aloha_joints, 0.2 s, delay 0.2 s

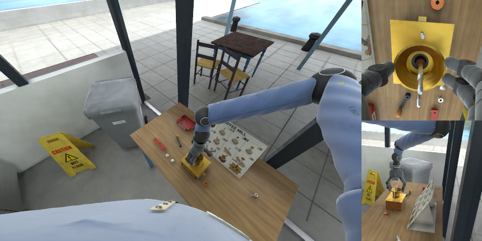R joints 86 15 -116 121 -68 -18 42, 491 26 164, -1 1 -100, -87 48 1, 80, tips 0 -57 177, 15 46 178, -15 46 178. Torso joints 894. Camera 131 18 945, 61 19 -77, 29 -96 0
[1.495, 0.268, -2.029, 2.117, -1.181, -0.307, 0.740, 0.53, 0.000, -0.057, 0.177, 0.015, 0.046, 0.178, -0.015, 0.046, 0.178, 0.894]

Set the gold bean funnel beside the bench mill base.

[1.557, 0.277, -1.977, 2.177, -1.226, -0.243, 0.796, 0.43, 0.000, -0.046, 0.176, 0.015, 0.038, 0.177, -0.015, 0.036, 0.177, 0.894]
